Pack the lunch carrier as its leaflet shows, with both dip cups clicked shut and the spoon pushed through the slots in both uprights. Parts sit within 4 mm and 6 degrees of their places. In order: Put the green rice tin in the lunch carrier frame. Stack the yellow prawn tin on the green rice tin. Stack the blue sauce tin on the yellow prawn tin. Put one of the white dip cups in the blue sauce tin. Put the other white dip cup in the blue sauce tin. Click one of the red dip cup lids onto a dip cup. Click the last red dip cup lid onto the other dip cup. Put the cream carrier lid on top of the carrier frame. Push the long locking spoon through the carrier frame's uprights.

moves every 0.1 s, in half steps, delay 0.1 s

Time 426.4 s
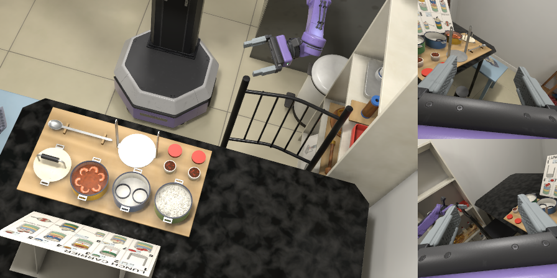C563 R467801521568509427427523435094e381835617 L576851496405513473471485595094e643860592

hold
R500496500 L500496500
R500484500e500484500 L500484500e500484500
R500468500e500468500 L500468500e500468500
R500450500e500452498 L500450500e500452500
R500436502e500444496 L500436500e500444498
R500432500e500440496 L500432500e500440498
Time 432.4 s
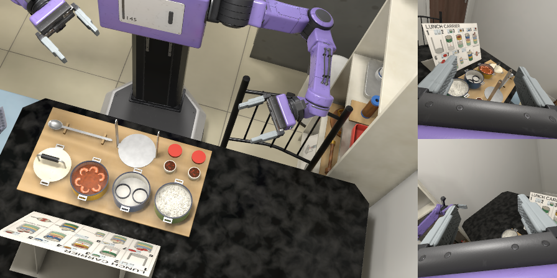C563 R455774441570510430430523433094e365806535 L565824420406514468466485593094e629831519

R490582473507512507500 L461580453506476485500
R491568477507510507500 L468566460504480487500e500504486
R494542487 L481540476e493526491
L493516491501494496500e487544496
Le481556497
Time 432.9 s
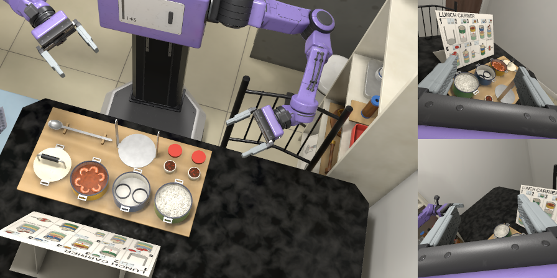C563 R454785437565515426425523438094e365808536 L559835413412522458455485588094e628833517

Le479558495
R498510498502502500460 L495510495502498498460e479554493
R494548483505508503460 L478542475505488491460e488530486
R488592469509516509460 L461578453506478485460e501500476
R484624458512520512465 L449604438509470481465e513468462
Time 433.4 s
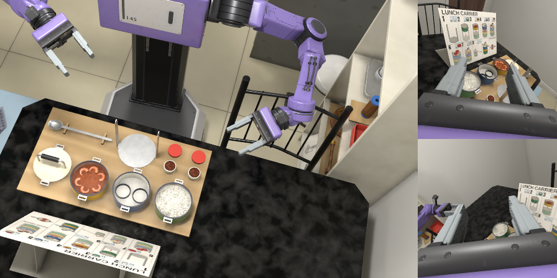C563 R453789436563517425423523440043e365808536 L558839411414525455451485586054e626841515

R481634452512522514500 L446616433509466479500e520438443
R482630456512520512500 L446612435509466477500e523406422
R485624462512520512500 L451606440507468477500
R485608468510518511500 L457592450505472481500
R488590473507514509500 L466578460506476485500
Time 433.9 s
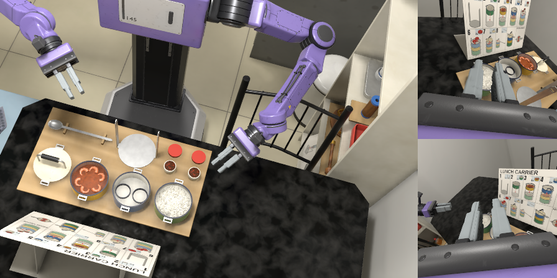C563 R450815427551528418414520454019e365812532 L547860398430540441432488572018e629821499

R489576477507512509500 L475566465504480487500
R489568481507510507500 L481558466504482487500
R489570479507512507500 L481560464504482487500
R488590473509514509500 L470576456506476483500e362414362
R485612466512518512500 L460594447507472481500e337448357
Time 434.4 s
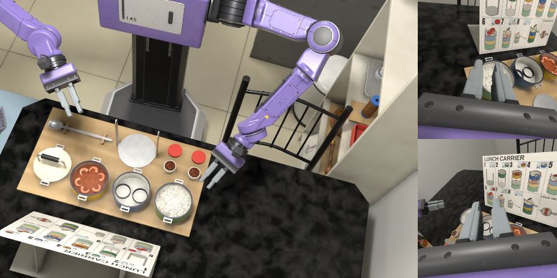C563 R448831423542535416409517462019e366815527 L542873391442547434422492562018e613789471

R482632458512522514500e511546448 L454598446507470479500
R480640456514522514500e517556445 L457588453507474481500
R480644456514524514500 L467566466504480485500
R482642460514524514500 L479542479503486492500
R484640460512524514500 L488522489
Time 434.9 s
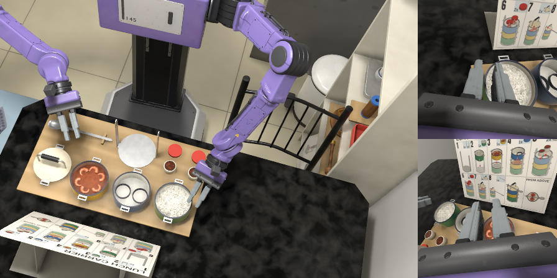C563 R444857414526546415403511477019e369825516 L534890382460556428412499548018e586787451

R484640460512522514500
R482636460512522514500e537560448
R483626464512520512500e538558454
R486602472510516511500e533548463
R489576479507512507500e528536472
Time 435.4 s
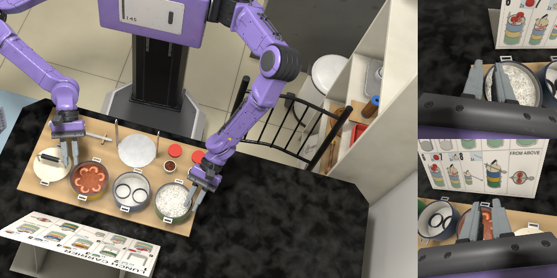C563 R441884406509554416400503492019e376836506 L533892381463557427411500545018e584788450

R492552485505510505500
R495538491505506503500
hold
R497510496502502502500
hold
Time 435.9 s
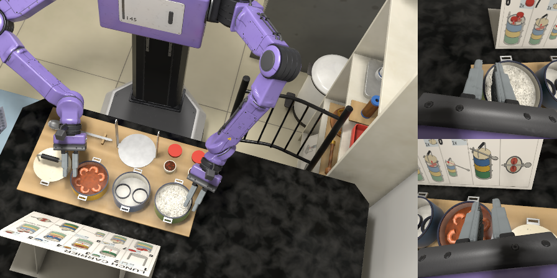C563 R440893403502557418400500497019e379839503 L533892381463557427411500545018e584787450

hold
R500500500
hold
L500504500
L498518500500502500500
L496534501
L496546501
